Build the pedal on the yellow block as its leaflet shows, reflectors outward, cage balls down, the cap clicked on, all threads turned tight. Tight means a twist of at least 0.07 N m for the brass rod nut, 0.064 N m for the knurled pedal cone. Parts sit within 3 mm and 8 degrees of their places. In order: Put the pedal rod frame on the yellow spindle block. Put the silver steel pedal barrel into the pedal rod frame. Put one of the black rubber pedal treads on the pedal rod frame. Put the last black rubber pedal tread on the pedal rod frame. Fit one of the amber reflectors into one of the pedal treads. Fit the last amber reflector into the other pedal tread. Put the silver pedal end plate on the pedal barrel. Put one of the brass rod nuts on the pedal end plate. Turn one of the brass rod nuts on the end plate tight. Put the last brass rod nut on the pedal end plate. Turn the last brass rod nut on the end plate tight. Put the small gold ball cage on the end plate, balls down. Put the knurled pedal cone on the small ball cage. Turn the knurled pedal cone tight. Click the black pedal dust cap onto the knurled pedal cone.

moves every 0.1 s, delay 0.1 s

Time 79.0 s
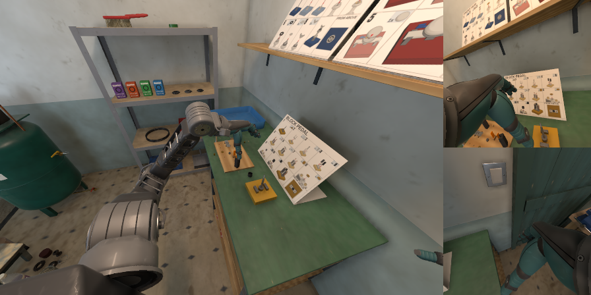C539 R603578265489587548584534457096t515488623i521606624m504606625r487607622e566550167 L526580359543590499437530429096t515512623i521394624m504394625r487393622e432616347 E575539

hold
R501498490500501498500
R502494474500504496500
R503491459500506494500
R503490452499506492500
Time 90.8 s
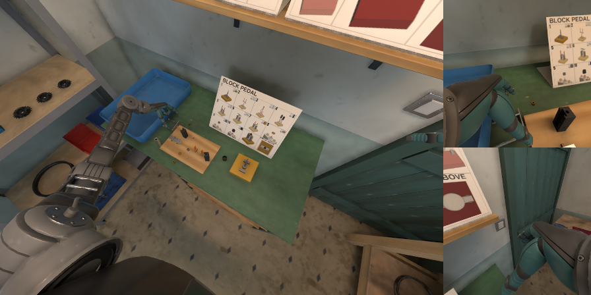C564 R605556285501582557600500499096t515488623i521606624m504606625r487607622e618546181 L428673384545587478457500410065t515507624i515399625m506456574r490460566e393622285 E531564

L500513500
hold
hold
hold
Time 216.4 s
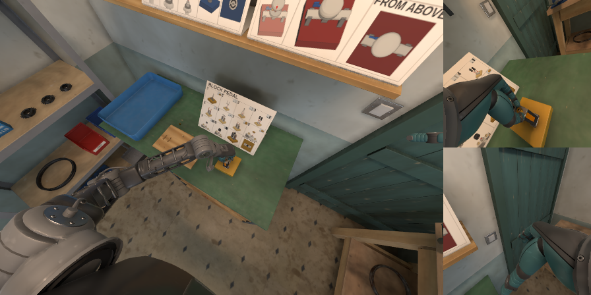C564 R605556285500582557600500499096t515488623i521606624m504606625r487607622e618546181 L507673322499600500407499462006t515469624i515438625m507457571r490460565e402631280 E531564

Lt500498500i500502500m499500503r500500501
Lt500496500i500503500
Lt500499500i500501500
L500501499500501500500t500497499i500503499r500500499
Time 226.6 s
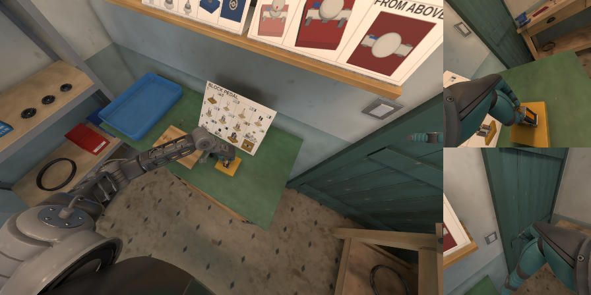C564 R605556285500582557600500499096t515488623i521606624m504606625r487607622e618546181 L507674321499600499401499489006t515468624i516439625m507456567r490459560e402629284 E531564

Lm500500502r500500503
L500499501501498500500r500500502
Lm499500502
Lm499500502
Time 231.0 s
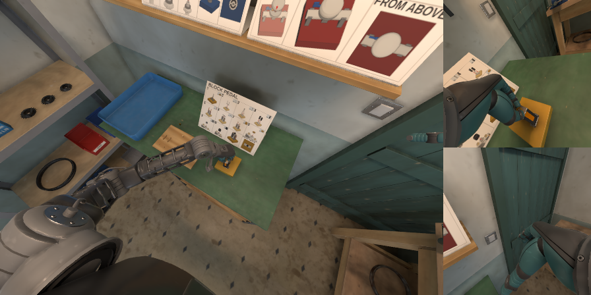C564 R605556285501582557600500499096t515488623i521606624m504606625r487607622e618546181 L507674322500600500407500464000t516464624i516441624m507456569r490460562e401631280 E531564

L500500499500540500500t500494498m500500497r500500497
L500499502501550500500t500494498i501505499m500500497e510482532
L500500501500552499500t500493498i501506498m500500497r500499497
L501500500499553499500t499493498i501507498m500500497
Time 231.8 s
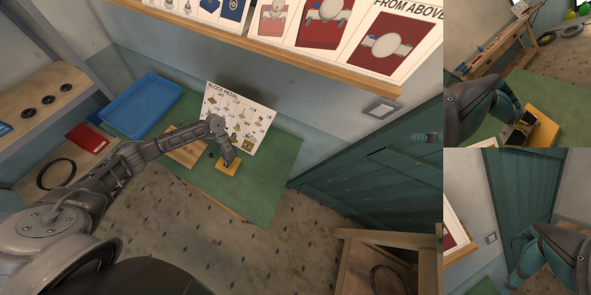C564 R605556285501582557600500499096t515488623i521606624m504606625r487607622e618546181 L507674321500600500459500591000t517462624i516443624m507455563r490458557e423619303 E531564

L501499500499520500500t498491497r500499499
hold
hold
Lt499495498i500504499
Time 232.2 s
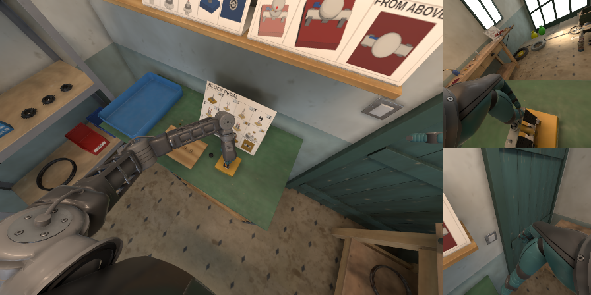C564 R605556285501582557600500499096t515488623i521606624m504606625r487607622e618546181 L507674321500600499475501597000t516462624i516443624m507455563r490457556e427618304 E531564

Lt499497499i500502499
L502500499500496500500t500500499i500500499
L502500499501476500500t500502500i500498500
L501500500501455500500t500501500
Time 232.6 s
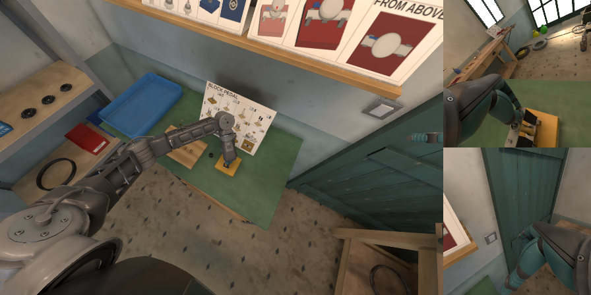C564 R605556285501582557600500499096t515488623i521606624m504606625r487607622e618546181 L507674321500600500461500592001t517465624i516442624m507455563r490457556e424619303 E531564

L499500500500446499500
L499500500500444499500
L500500500500444499500
L501499500500446499500e473516466
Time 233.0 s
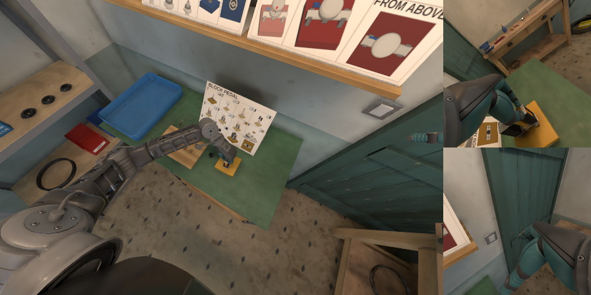C564 R605556285500582557600500499096t515488623i521606624m504606625r487607622e618546181 L507674321500600500406499533003t516465624i516440624m507455563r490457556e405623293 E531564

L501499500500447499500t500498500e485524460
L500500500500448500500
L499500501500464500500
L500499502501485500500t500499499
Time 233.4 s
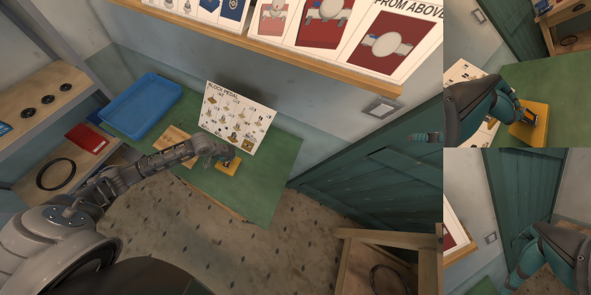C564 R605555285500582557600500499096t515488623i521606624m504606625r487607622e618546182 L507674321500600499406500465002t516464624i516440624m507455563r490457556e401631279 E531564

L500500502501496500500i500502499
hold
Lt499501500i499496501m500501506r500502505
Lt499498499i500500501m499501510r500503509
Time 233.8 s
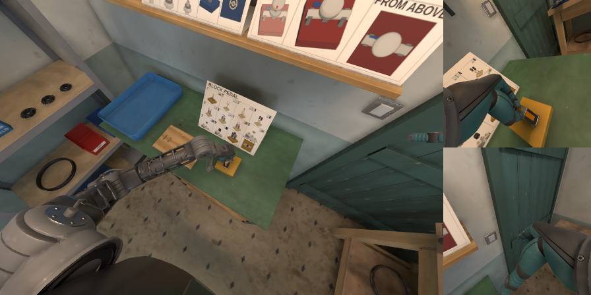C564 R605555285501582557600500499096t515488623i521606624m504606625r487607622e618546182 L507674322500600500408500462002t516465623i516440624m507455563r490457556e402632278 E531564

L500500500500501500500t499497500i500502500m499501506r500501506
Lt500496499i501504499m500499500r500500501
L500500500500502500500m500500497r500500497
L500501499500517500500t500498499i500501499m500500497r500500497
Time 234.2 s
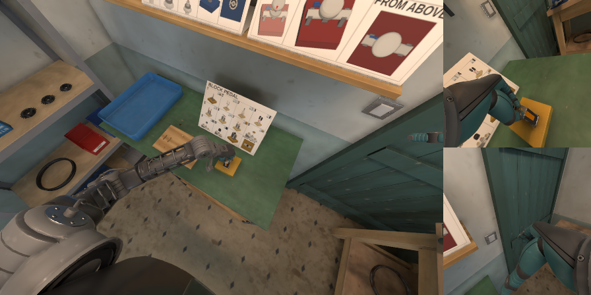C564 R605555285501582557600500499096t515488623i521606624m504606625r487607622e618546182 L507674322500600500407500463000t515464623i516440625m506456569r490459561e401632278 E531564

L500501499500537500500t500497500i500502500r500499498e500484526
L499500501500549500500
L500500500500553500500t500496499i500505499m500500498r500499499
L500500500500555500500t500494498i501507498m500499498r500499498
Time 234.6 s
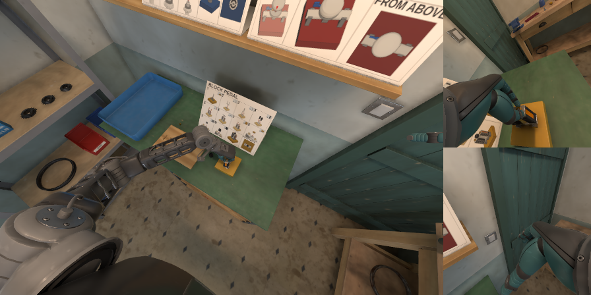C564 R605556285501582557600500499096t515488623i521606624m504606625r487607622e618546181 L507674321500600501404500528000t516463624i516440625m506456567r490458559e405624291 E531564

L501500499500556500500t499493498m500500497
L501500500499557500500t499493497i501507497m500499498r500499498
L501500500499557501500t499492497i501508497m500499498r500499498
L501499500499545501500
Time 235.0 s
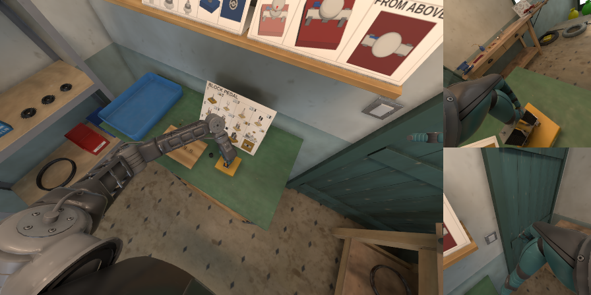C564 R605555285501582557600500499096t515488623i521606624m504606625r487607622e618546181 L507674321501600500457500590000t516462623i516442624m506455564r490457557e422620302 E531564

L501499499499522501500m500500499
Lt499492498
Lt499491497
hold
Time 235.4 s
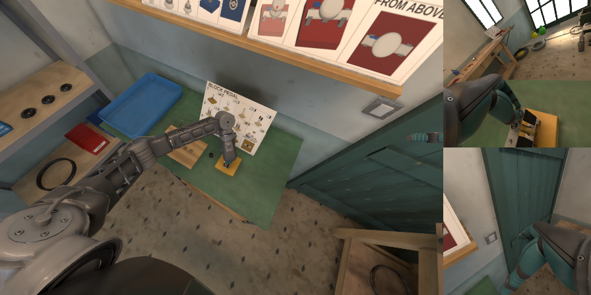C564 R605555285500582557600500499096t515488623i521606624m504606625r487607622e618546181 L507674321500600499475501597000t516462623i516443624m506455563r490457556e428618304 E531564

Lt500495498i501503499
Lt500500499i500499500
L501500499500487500500t500501500
L501500499501465499500
L500500500501450499500
L500500500500444499500
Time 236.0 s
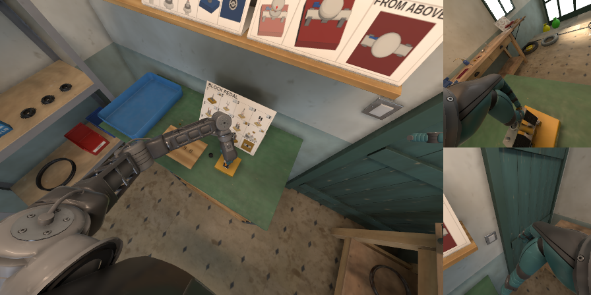C564 R605555285500582557600500499096t515488623i521606624m504606625r487607622e618546181 L507674321500600500444500583002t516465624i516441624m506455563r490457556e417622299 E531564

L500500501500444499500e459510472
L500500500500447499500
L500500500500448500500
L500500501500449500500t500498499e485515470
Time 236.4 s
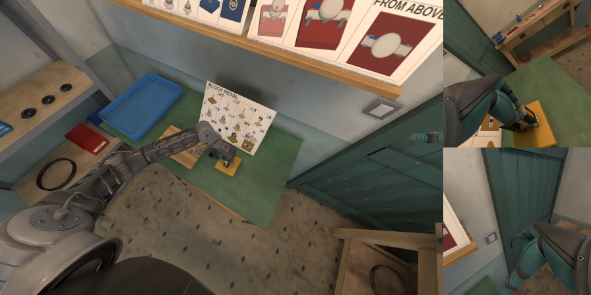C564 R605556285500582557600500499096t515488623i521606624m504606625r487607622e618546181 L507674321500600500403500525002t516465624i516441624m506455563r490457556e404625291 E531564

L500499501500454499500
L501499500500472499500
L500500500500490500500t501498499
hold
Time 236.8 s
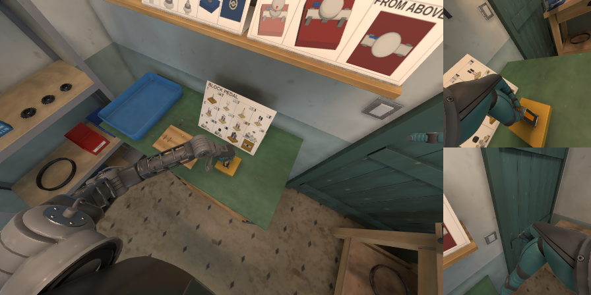C564 R605556285500582557600500499096t515488623i521606624m504606625r487607622e618546182 L507674322500600500407500462002t515465623i516441624m506455563r490457556e401631279 E531564

Lt501497499
Lt500497500
Li500502499
Lt499501500i499500500m500501511r500503510
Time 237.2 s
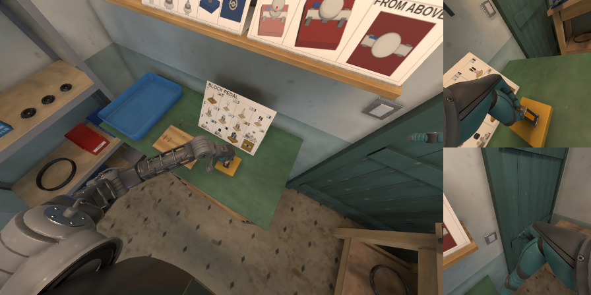C564 R605556285501582557600500499096t515488623i521606624m504606625r487607622e618546181 L507674322500600500407500462001t516464623i516441624m506455563r490457556e401631279 E531564

Lt499499500i500501500m500501508r500503507
L500501500500501500500m500500504r500501504
Lt500498500i500502500m500500498r500499498
L500500500500511500500i500503499m500500497
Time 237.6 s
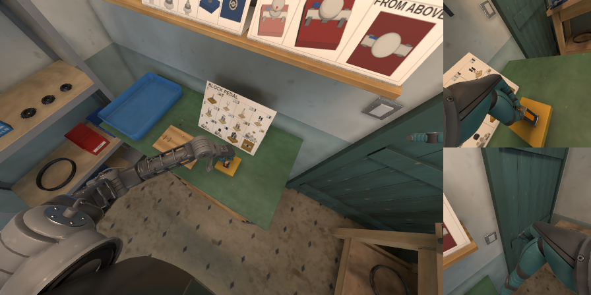C564 R605556285501582557600500499096t515488623i521606624m504606625r487607622e618546181 L507674322500600500407500463001t515464624i516440625m507456570r490459562e401631279 E531564

L500500499500531500500t500497499r500500498
L500500500500546500500t501497499i501504499e505481532
L500500501500551500500t501495499m500500498r500500498
L501500500500552499500t500494498i501505499m500500497r500499498
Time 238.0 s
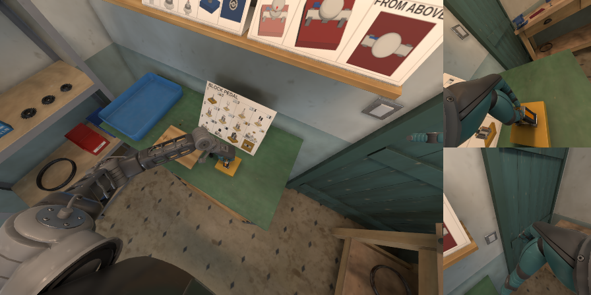C564 R605556285501582557600500499096t515488623i521606624m504606625r487607622e618546181 L507674321499600500402499521000t517463624i516442624m507456567r490459560e403624291 E531564

L501499501500554499500t499493498i500505499r500499498
L501499500500556500500t499493498i501506498m500499497r500499498
L502500500499557501500t499493498i501508498r500499498
L501500500499552501500
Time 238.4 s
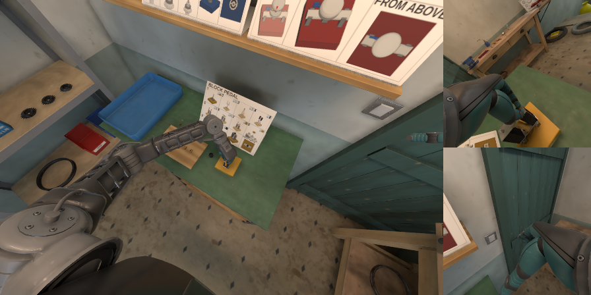C564 R605556285501582557600500499096t515488623i521606624m504606625r487607622e618546182 L507674321500600500449500586000t517462623i516443624m507455564r490457557e420620302 E531564

L501499500499531501500t499492497m500500499
L501499499500511501500t498491497i501508497r500500499
hold
Lt498493498i501506498
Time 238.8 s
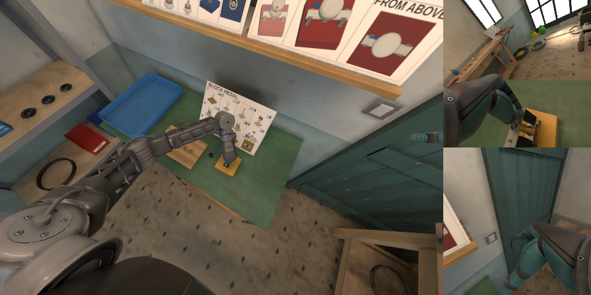C564 R605556285501582557600500499096t515488623i521606624m504606625r487607622e618546181 L507674321500600500475500597000t517462623i516444624m507455563r490457556e427618305 E531564

L502500500t499496499i500502499
L504500500t500499500i500501500
L506500501500494500500t500501500i500499500
L506500501500474499500t500502500i500498500
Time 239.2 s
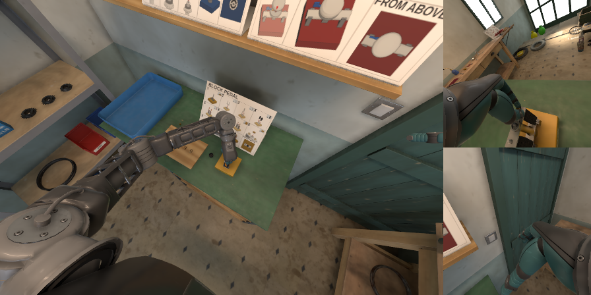C564 R605556285500582557600500499096t515488623i521606624m504606625r487607622e618546181 L507674321500600500474500597000t518464624i516443625m507455563r490457556e428618305 E531564

L503500500500454499500t498501499
L499501499500445499500
L499500499500444499500t499498499
L500499500500444499500t500498499
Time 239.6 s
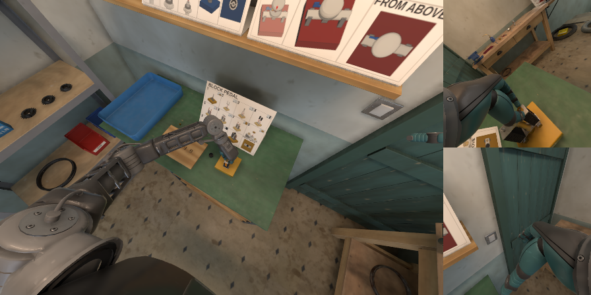C564 R605556285500582557600500499096t515488623i521606624m504606625r487607622e618546181 L508674322500600500414500551004t516466624i516441625m507455563r490457556e410622296 E531564

L501499500500446499500t500497500e474518465
L501500499499447500500t501497499e487525458
L501500499499449500500
L501499501501465499500t502496499
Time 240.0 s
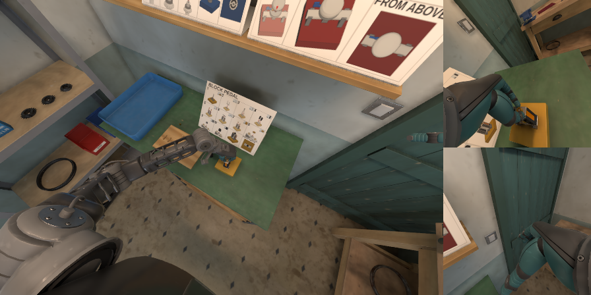C564 R605556285500582557600500499096t515488623i521606624m504606625r487607622e618546181 L508674322499600499403499475004t516466624i516441625m507455563r490457556e403631281 E531564

Lt501496499
L501499501501497500500
Lt501495499
hold
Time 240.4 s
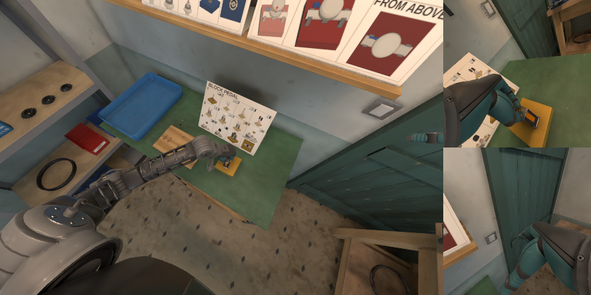C564 R605556285500582557600500499096t515488623i521606624m504606625r487607622e618546181 L508674322500600500407500462004t517466624i516441625m507455563r490457556e403632278 E531564

hold
L501500500t499499500i500499500m499501511r500503510
L501500500500501500500t499495499i500503499m500501510r500502509
Lt500491498i501508498m500500504r500501504
L500500500500504500500t500490497i501508498m500500497r500500497
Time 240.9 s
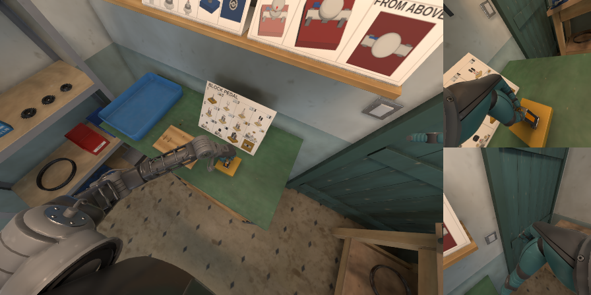C564 R605556285500582557600500499096t515488623i521606624m504606625r487607622e618546181 L508674322500600500407500463002t516466624i516442624m506456572r490460564e403632278 E531564

L501501500500522500500t500490497i501507498r500500497
L501501500500542500500t500489497m500500497r500500497e502483530
L500500501500551500500t501489497m500500497r500499497
L501500500500554499500m500500497
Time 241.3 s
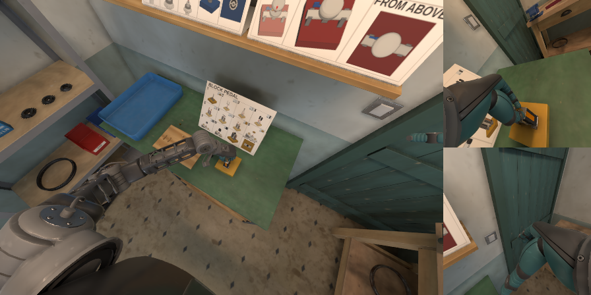C564 R605556285500582557600500499096t515488623i521606624m504606625r487607622e618546181 L508674322500600500400500495000t516466624i516444624m506456568r490459560e403628285 E531564

L501500501500555499500m500500497r500499498
L501500500500556500500m500500497r500499498
L501500500500557501500
L502500500499556501500t499490497m500499498r500499499
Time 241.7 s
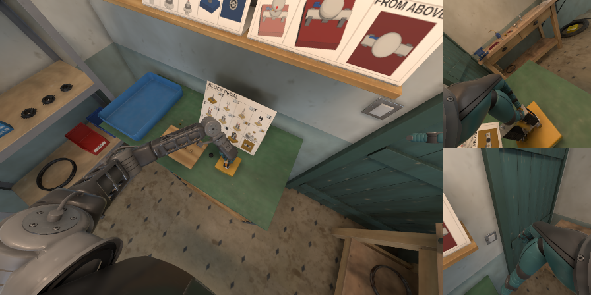C564 R605556285501582557600500499096t515488623i521606624m504606625r487607622e618546181 L508674321501600501428500569000t517465624i516444624m507456564r490458557e415622298 E531564

L502500500499539501500
hold
L501500500500503500500
L501500500500501500500
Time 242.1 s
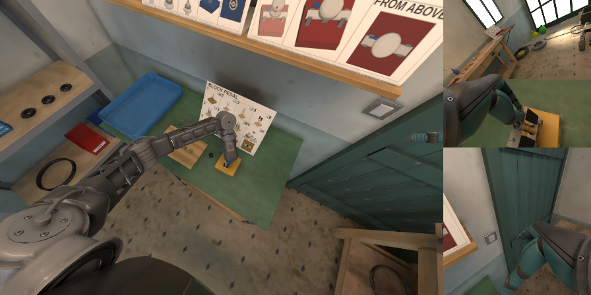C564 R605556285501582557600500499096t515488623i521606624m504606625r487607622e618546181 L508674321500600500475500597000t517464624i516443624m507455562r490457556e429619304 E531564

hold
Lt498493498
Lt499497499i500503499
L501500500500498500500t500501500i500499500
L501501500500480500500t500502500i500498500
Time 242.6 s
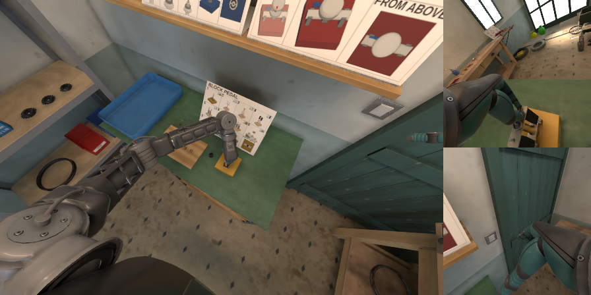C564 R605556285500582557600500499096t515488623i521606624m504606625r487607622e618546181 L508674321500600500475500597002t517465624i516442625m507455562r490457556e429619304 E531564

L501501500500459500500
L498501499500447500500
L499500499500444499500
L500500500500445499500e459511472
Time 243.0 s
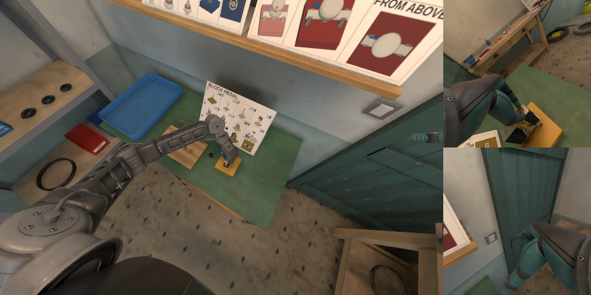C564 R605556285500582557600500499096t515488623i521606624m504606625r487607622e618546181 L508674322500600500424500565005t517468624i516441624m507455562r490457556e417622299 E531564

L500500500500447499500
L500500499500448500500t501498499
L500499500500448500500e488517468
L501499500500458499500
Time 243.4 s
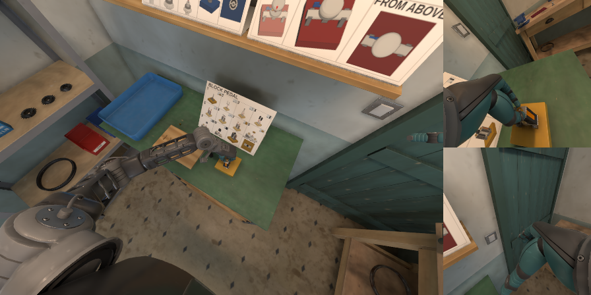C564 R605556285500582557600500499096t515488623i521606624m504606625r487607622e618546181 L508674322499600499402499481005t517467624i516441624m507455562r490457556e402629284 E531564

L501500500500478499500t501498500
L500500501501493500500
Lt500498500
Lt499497499
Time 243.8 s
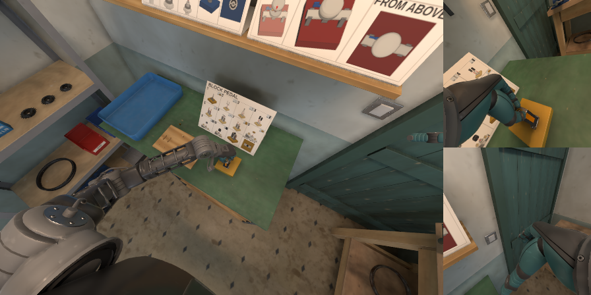C564 R605556285500582557600500499096t515488623i521606624m504606625r487607622e618546181 L508674322500600500407500462004t518467624i516441624m507455562r490457556e402631279 E531564

Lt497499500i499498501m500501512r500503510
L501500501500501500500t497495499i500502500m500501511r500502509
Lt498491498i501507498m500500505r500501504
L500500501t499489497i501509497m500500497r500500497
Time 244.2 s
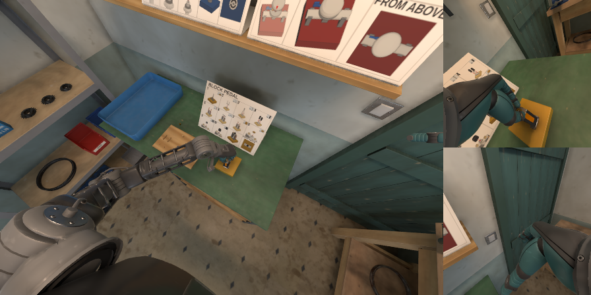C564 R605556285501582557600500499096t515488623i521606624m504606625r487607622e618546182 L508674322500600500407500463003t517466624i516441625m507456572r490460564e402631280 E531564

L500500501500511500500t499489497i501507498m500500497r500500497
L501500501500531500500m500500497r500500497
L500500502501546500500m500500497r500500497e505481532
L500500502501551499500t499490497m500500497
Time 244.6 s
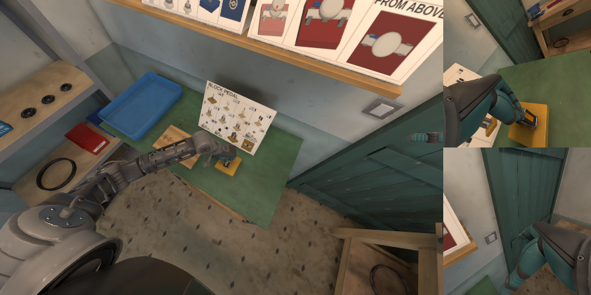C564 R605556285500582557600500499096t515488623i521606624m504606625r487607622e618546181 L508674321499600500400499502000t518464624i516445624m507456568r490460560e403626288 E531564

L501500502500553499500m500500497r500499497
L501500502500555500500t497491497i501505498m500500497
L502500502500556500500
L503500502499557500500t496492497m500499498r500499499
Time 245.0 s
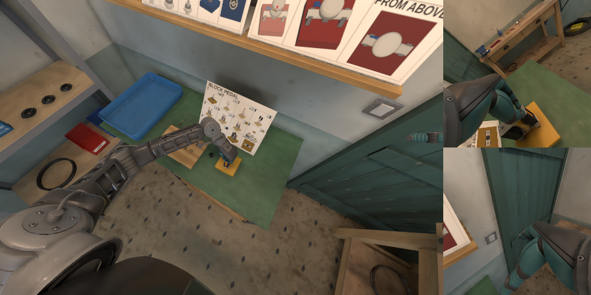C564 R605556285501582557600500499096t515488623i521606624m504606625r487607622e618546182 L508674321500600500432500574000t519463624i517444624m507456564r490459557e416621300 E531564

L503500501499552500500
L503500501500532500500
hold
L503500500500502500500
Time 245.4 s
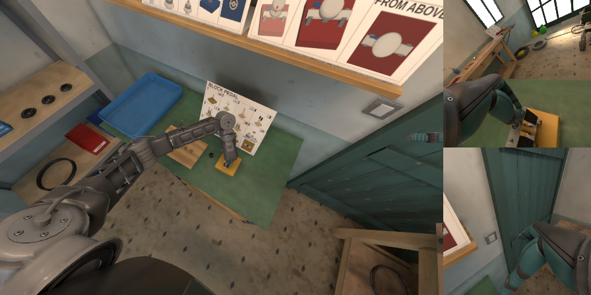C564 R605556285501582557600500499096t515488623i521606624m504606625r487607622e618546182 L508674321500600500475500597000t519463624i517444624m507455563r490458556e428618305 E531564

hold
L501500500
hold
Lt496493497i501507497r500499500
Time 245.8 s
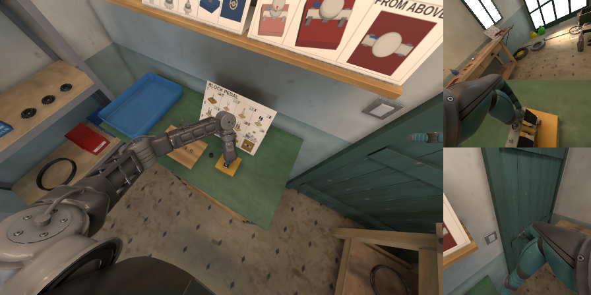C564 R605556285500582557600500499096t515488623i521606624m504606625r487607622e618546181 L507674321500600500476500597000t518463623i517444624m507455563r490458556e428618305 E531564

hold
L501500500
hold
hold
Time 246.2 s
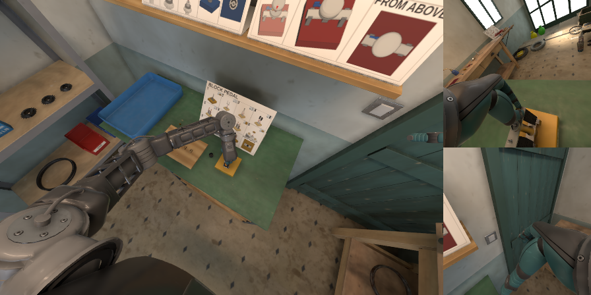C564 R605556285500582557600500499096t515488623i521606624m504606625r487607622e618546181 L507674321500600500476500597000t517463623i517445624m507455563r490457556e428618305 E531564

hold
L504500500t499493498i501506498
L505500500500496500500t499497499i500503499
L505500500500476500500t500501500i500499500
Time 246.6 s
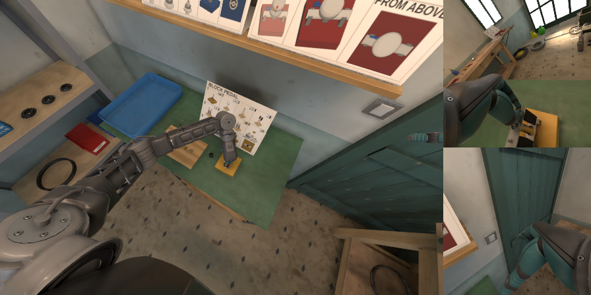C564 R605556285500582557600500499096t515488623i521606624m504606625r487607622e618546181 L507674321499600500473500596000t518464623i517444624m507455563r490457556e428618304 E531564

L504500500500455499500
L502500501500445499500
L500500501500443499500
L500500500500445499500
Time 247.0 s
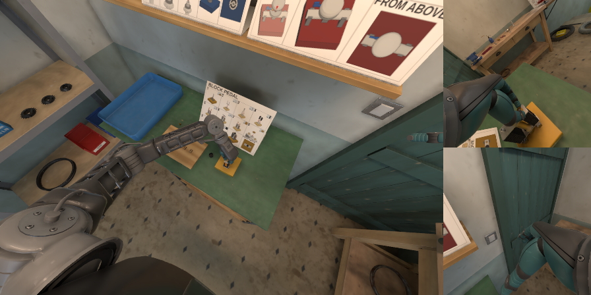C564 R605555285500582557600500499096t515488623i521606624m504606625r487607622e618546181 L508674322499600500421500561003t518466624i517443624m507455563r490457556e416622299 E531564

L501499499500446499500t499498499e471515468
L501499500500447500500t500497499e484522461
L501500500500449500500t500496499
L501500501500464500500i500502499
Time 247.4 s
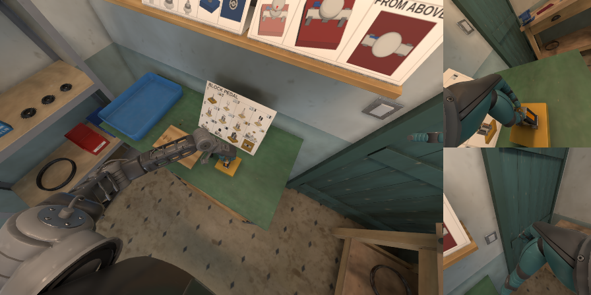C564 R605555285500582557600500499096t515488623i521606624m504606625r487607622e618546182 L508674322499600499401499485004t516467624i517442624m507455563r490457556e403628286 E531564

L500500501501484500500t501495499
Lt501495499
L500500500500500500500t501494499
Lt500494498
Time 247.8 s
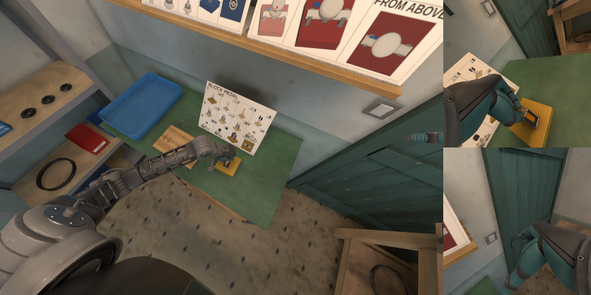C564 R605556285500582557600500499096t515488623i521606624m504606625r487607622e618546181 L508674322500600500407500462003t516467624i517443623m507455563r490457556e403632279 E531564

Lt499498500i499495502m500501506r500502505
Lt499496499i499498501m499501511r500503509
L501500500500501500500i499500500m499501507r500502506
Lt500495499i500504499m499500500r500499500
